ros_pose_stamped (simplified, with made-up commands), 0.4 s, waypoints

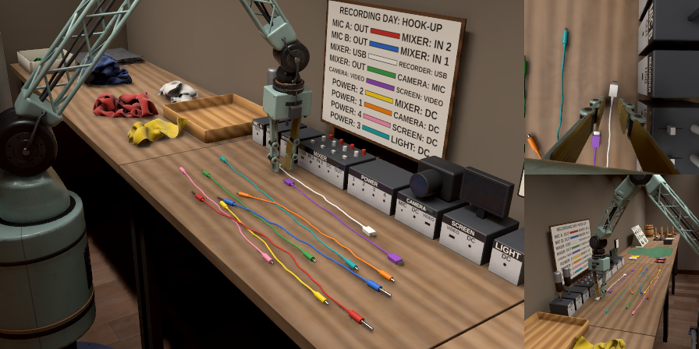R 734 83 27, -1 10 -99, 100 9 0, 32. Base. Camera 106 -1404 686, 33 86 -40, 94 -35 1
pose: {position: {x: 0.7342, y: 0.0826, z: 0.0272}, orientation: {x: -0.675, y: -0.736, z: -0.036, w: 0.038}}
gripper: {position: 0.0320}
base: {forward: 0.0000, left: 0.0000, turn_left: 0.000}

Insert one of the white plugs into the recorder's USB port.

pose: {position: {x: 0.7322, y: 0.1085, z: 0.0261}, orientation: {x: -0.678, y: -0.733, z: -0.036, w: 0.038}}
base: {forward: 0.0000, left: 0.0002, turn_left: 0.000}
